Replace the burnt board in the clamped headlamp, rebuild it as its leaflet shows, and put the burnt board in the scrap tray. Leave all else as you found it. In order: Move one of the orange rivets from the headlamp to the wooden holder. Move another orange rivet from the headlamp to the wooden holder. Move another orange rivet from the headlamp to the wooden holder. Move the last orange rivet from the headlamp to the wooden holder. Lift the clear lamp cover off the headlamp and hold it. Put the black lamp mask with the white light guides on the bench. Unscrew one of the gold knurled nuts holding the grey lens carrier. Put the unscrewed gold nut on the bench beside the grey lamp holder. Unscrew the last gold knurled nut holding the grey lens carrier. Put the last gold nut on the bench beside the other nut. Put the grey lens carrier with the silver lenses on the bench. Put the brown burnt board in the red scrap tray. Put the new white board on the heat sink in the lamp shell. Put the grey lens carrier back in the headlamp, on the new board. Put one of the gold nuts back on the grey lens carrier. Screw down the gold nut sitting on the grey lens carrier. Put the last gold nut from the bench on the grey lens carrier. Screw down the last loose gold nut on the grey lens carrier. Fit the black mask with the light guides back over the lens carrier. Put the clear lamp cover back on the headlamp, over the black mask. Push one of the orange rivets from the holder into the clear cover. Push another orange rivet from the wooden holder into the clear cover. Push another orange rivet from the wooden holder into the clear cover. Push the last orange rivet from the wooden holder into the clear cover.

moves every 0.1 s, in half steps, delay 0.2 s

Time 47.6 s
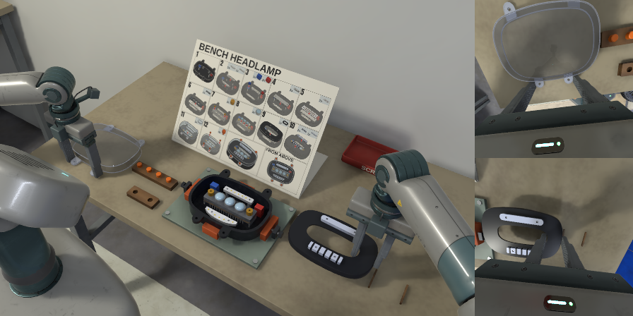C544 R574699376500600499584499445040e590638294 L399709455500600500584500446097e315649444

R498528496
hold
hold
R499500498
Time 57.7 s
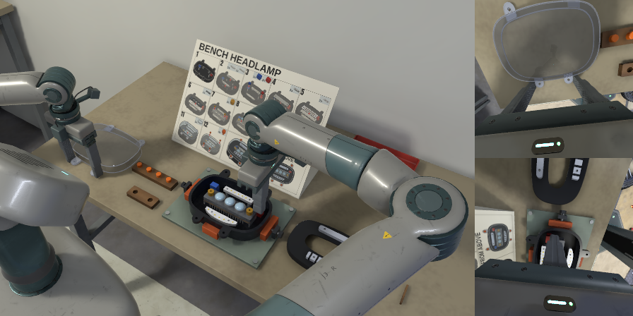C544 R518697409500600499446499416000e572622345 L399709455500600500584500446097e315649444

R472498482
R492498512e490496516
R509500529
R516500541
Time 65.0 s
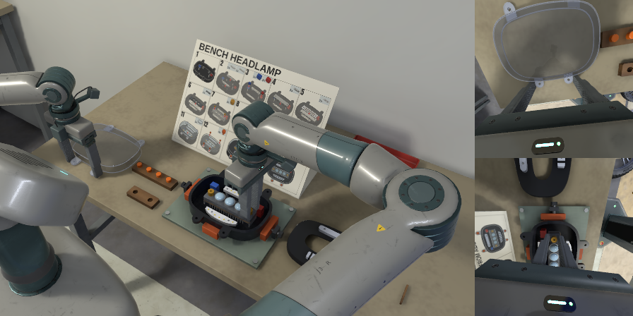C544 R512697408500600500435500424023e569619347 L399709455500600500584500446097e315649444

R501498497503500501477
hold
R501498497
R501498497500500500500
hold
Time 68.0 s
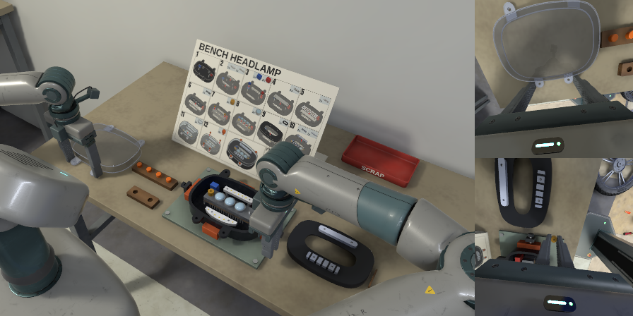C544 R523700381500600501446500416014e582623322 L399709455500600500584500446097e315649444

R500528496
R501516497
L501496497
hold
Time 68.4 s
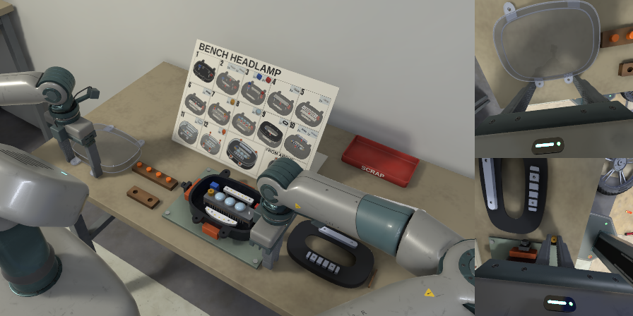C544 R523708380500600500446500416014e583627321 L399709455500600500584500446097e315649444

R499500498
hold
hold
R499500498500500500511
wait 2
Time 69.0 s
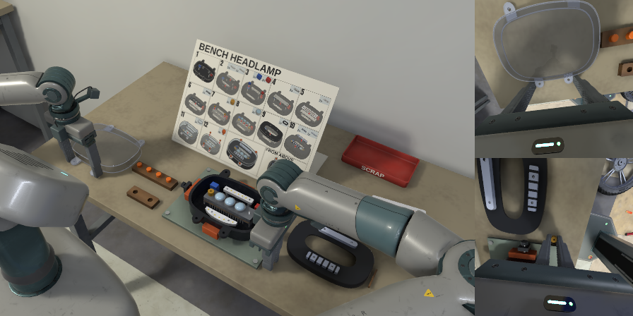C544 R523708380500600500446500416016e584628321 L399709455500600500584500446097e315649444

R501498497
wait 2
R501492497
R501480497
R499458498
R497432499
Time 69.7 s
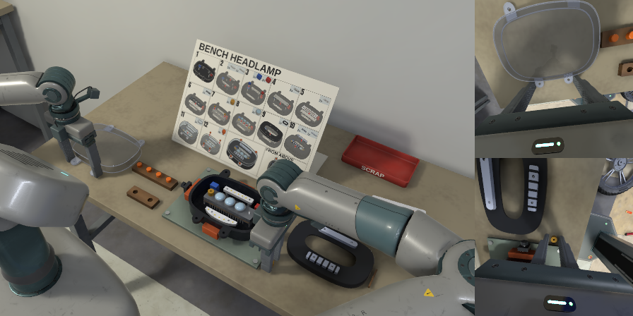C544 R523708380500600500446500416025e584628321 L399709455500600500584500446097e315649444

R484420514
R464424541
R440442567e455452584
R424460588
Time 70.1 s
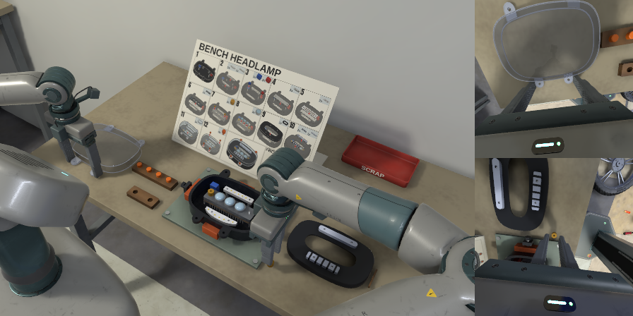C544 R523699381500600500445500416025e582623321 L399709455500600500584500446097e315649444

R414472596
R412478600
R412478600e424482614
R412480600e419482607
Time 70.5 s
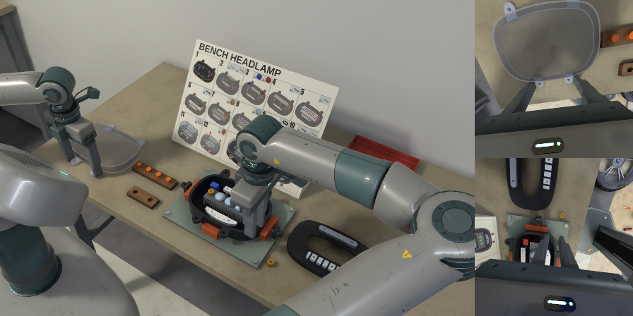C544 R514692391500600500446500416025e574616336 L399709455500600500584500446097e315649444

R412480602
R411480603
R416492596
R427512582
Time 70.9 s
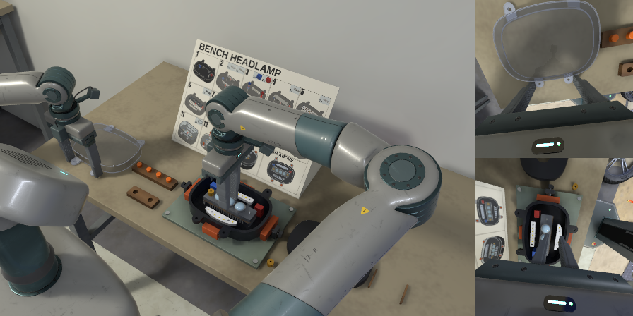C544 R499689408500600499445499416025e561613355 L399709455500600500584500446097e315649444

R448530559
R471538533
R488532512
hold
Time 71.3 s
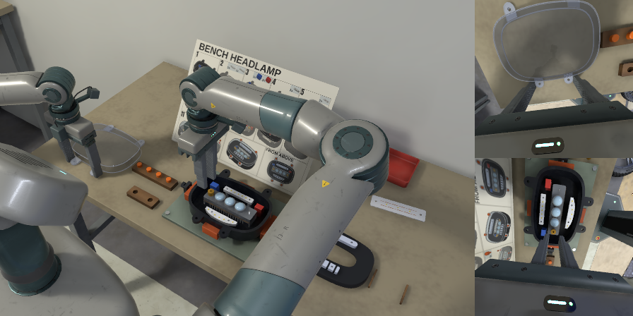C544 R485689425500600499445499416025e548614369 L399709455500600500584500446097e315649444

hold
R501502497
R501500497
hold
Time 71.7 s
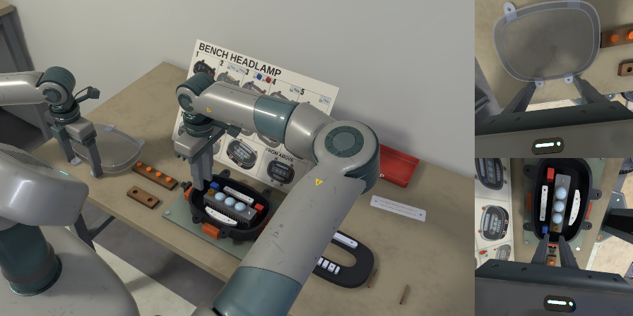C544 R483693427500600500446500416025e547617371 L399709455500600500584500446097e315649444

R501498497500500500475
hold
hold
hold
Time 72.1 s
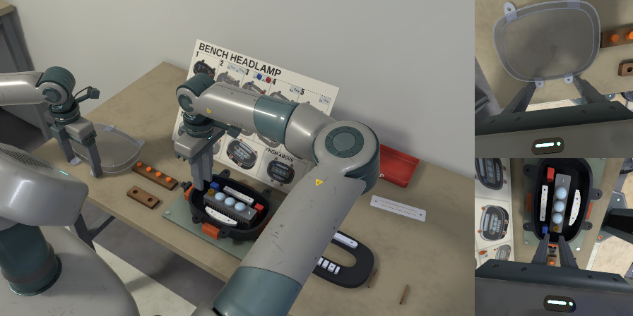C544 R483693427500600500446500416010e547617371 L399709455500600500584500446097e315649444

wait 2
R503508501
R505516506
R511518515
R516514517
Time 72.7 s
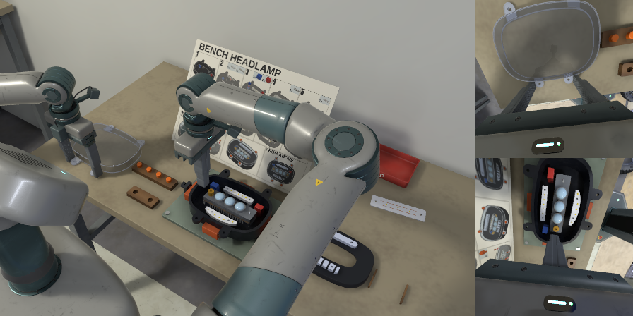C544 R483694427500600500446500416000e547617371 L399709455500600500584500446097e315649444

R519508507
R517502490
R504500476
R491498467
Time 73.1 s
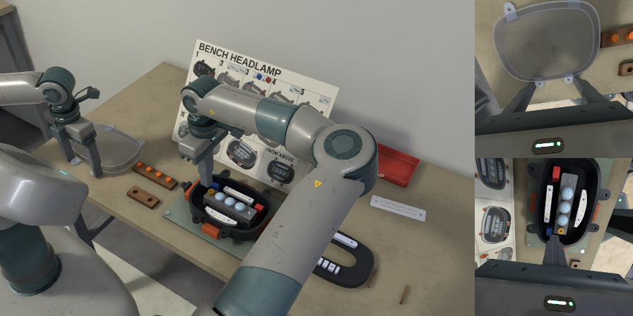C544 R485697430500600500446500416000e547620372 L399709455500600500584500446097e315649444

R481498458e501486493
R473498446
R470498454
R479498483
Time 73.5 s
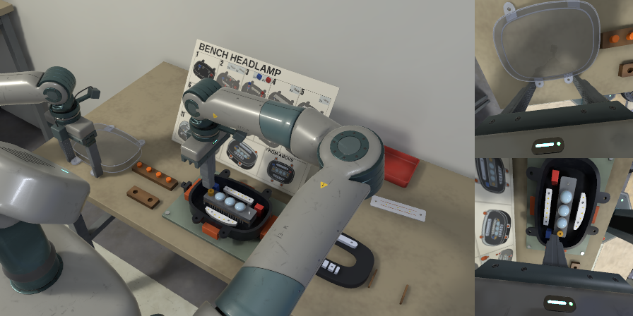C544 R486697428500600501445501416000e549619370 L399709455500600499584500446097e315649444

R503498525
R524500553
R534500541
R529500511
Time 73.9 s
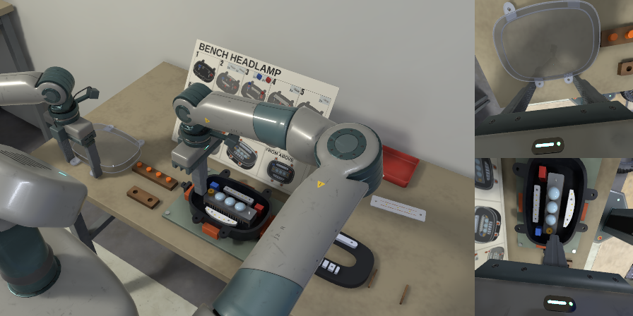C544 R482696424500600500446500416000e547617370 L399709454500600500584500446097e315649444

R509498481
R491496467
R481496458
R480498452
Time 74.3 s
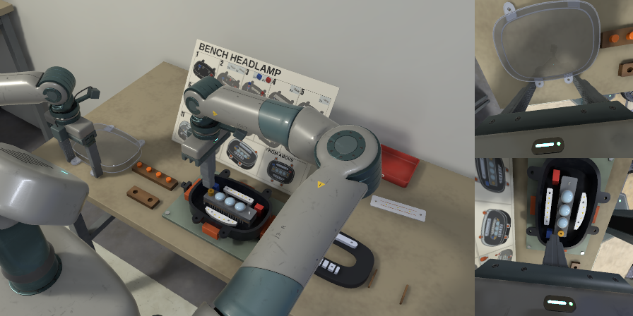C544 R486697428500600500445500416000e548619371 L399709455500600500584500446097e315649444

R480498465
R482498490
R503498525
R523498551
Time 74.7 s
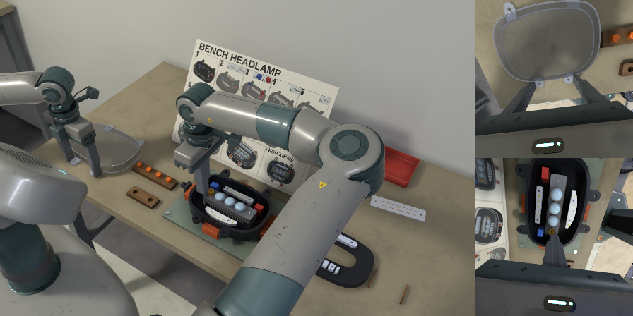C544 R483697423500600501446501416000e549618369 L399709455500600500584499446097e315649444

R534500540500500500500
R527500512
R510498482
R491496467
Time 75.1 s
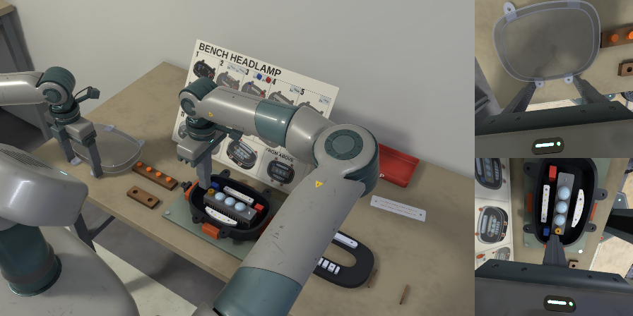C544 R485697429500600500445499416000e547620372 L399709455500600500584500446097e315649444

R481496458e501486493
R480496452
R480498465
R484498490
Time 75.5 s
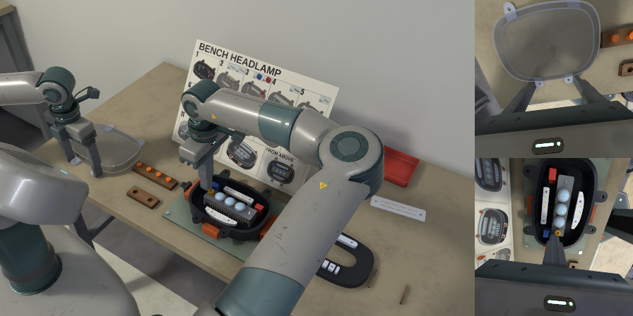C544 R484697427499600501446500416000e549619370 L399709455500600500584500446097e315649444

R503498525
R523498551
R534500540
R529500511
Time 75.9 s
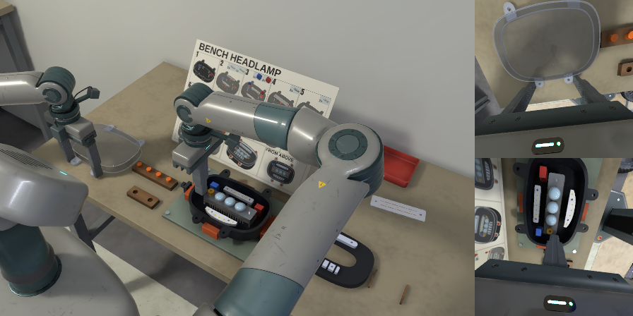C544 R482697424500600501446500416000e548618370 L399709455500600500584500446097e315649444

R510498482
R492496468
R481498458
R479498450
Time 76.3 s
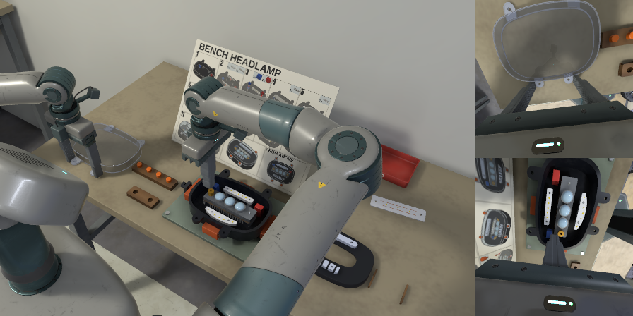C544 R486697429500600500446500416000e549619370 L399709455500600499584500446097e315649444

R479498463
R482498490
R503498525
R523498551
